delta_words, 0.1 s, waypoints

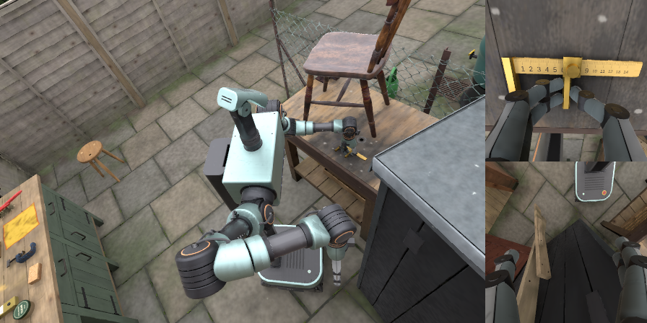R 45 850 255, 0 100 0, 16 0 99, 126, tips 0 -75 146, 12 74 147, -12 74 147. L 253 1317 958, 0 100 -1, 58 -1 -81, 6, tips 0 13 145, 12 -11 146, -12 -10 146. Camera 1334, -22 77 60, 96 28 0

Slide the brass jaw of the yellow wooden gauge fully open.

R right 2 down 4 away 1 tipaway 0 close 4t500508500i500492500m500492500 L left 2 up 5 near 1 tipaway 0 close 6t500473484i500521489m500520490
